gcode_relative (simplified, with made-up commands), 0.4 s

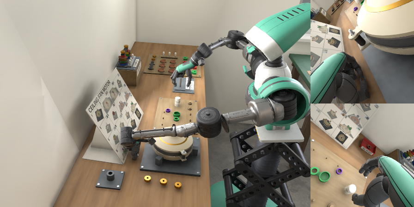R 442 -209 151, 0 1 -100, 100 1 0, 51, tips 15 14 124, 23 80 125, 6 80 125, -10 40 66, -22 39 60. L 626 213 -17, 0 -2 -100, 6 100 -2, 5, tips 18 -31 106, 18 -59 108, 6 -43 74, -10 -40 66, -21 -39 60. Base. Camera 455 1283 926, 7 -85 -52, -99 -10 3

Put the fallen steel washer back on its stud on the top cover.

T1 G91 G1 X0.0 Y0.0 Z0.0 A0.0 B0.0 C0.0 S51.2
T2 G91 G1 X-0.6 Y0.4 Z0.1 A0.0 B0.0 C0.0 S1.4
T2 M100 (thumb) -0.1 -1.9 -1.5
T2 M100 (index) -0.3 1.3 -1.5
T2 M100 (middle) 0.0 0.0 -2.1
T2 M100 (ring) 0.4 0.4 -2.7
T2 M100 (little) -0.2 0.0 -2.1
